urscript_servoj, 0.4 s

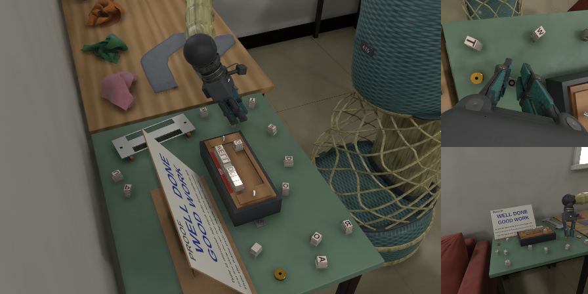R joints 90 34 87 106 114 84 -85, 618 7 41, -38 19 -91, 43 90 1, 19. Torso joints 486. Camera 973 863 822, -24 -67 -70, -94 35 -2
servoj([1.5781, 0.5893, 1.5168, 1.8461, 1.9976, 1.4658, -1.4791])
rq_move(212)
set_torso([0.486])

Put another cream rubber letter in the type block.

servoj([1.6040, 0.5854, 1.5278, 1.8497, 2.0129, 1.4609, -1.4301])
rq_move(255)
